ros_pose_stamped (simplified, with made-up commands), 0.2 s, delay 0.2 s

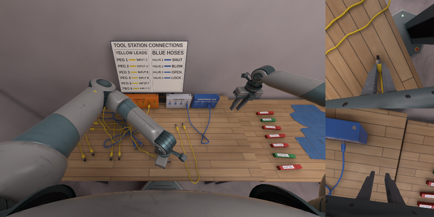R 585 -476 117, 0 1 -100, -1 -100 -1, 30. L 292 -11 23, 0 0 -100, -95 33 0, 12. Base. Head 0 52. Camera 131 -3 701, 61 0 -79, 0 -100 0
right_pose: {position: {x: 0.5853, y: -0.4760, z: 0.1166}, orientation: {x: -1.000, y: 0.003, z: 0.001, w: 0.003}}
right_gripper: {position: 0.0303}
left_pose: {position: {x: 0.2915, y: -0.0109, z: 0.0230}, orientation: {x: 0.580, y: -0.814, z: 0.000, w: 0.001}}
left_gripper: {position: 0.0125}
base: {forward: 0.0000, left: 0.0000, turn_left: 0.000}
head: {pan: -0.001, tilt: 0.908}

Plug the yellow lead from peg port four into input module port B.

right_pose: {position: {x: 0.5852, y: -0.4762, z: 0.1167}, orientation: {x: -1.000, y: 0.003, z: 0.001, w: 0.003}}
left_pose: {position: {x: 0.3344, y: 0.0224, z: 0.1063}, orientation: {x: 0.685, y: -0.729, z: -0.003, w: -0.001}}
left_gripper: {position: 0.0000}
base: {forward: -0.0001, left: 0.0000, turn_left: 0.000}
